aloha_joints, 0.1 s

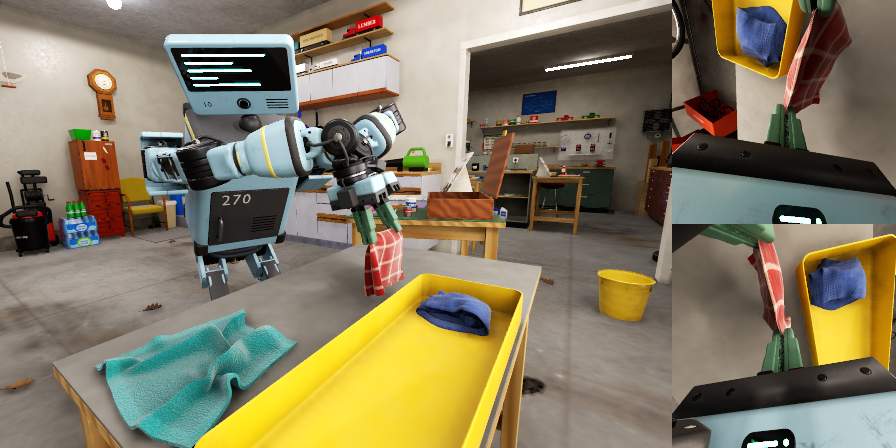R joints 121 -5 -74 45 80 -85 -62, 662 60 154, 13 23 -96, 92 33 20, 3. L joints 148 24 -119 97 79 -74 4, 623 167 154, 44 25 -86, -82 -28 -50, 3. Torso joints 293. Base. Camera 1165 -348 302, -83 54 -18, 55 84 -2
[2.584, 0.420, -2.085, 1.694, 1.375, -1.292, 0.076, 0.03, 2.118, -0.081, -1.284, 0.792, 1.390, -1.479, -1.088, 0.03, 0.293, 0.000, 0.000, 0.000]

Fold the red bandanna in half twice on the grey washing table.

[2.602, 0.415, -2.101, 1.734, 1.381, -1.290, 0.115, 0.03, 2.142, -0.155, -1.275, 0.626, 1.440, -1.581, -1.164, 0.04, 0.294, 0.000, 0.000, 0.000]
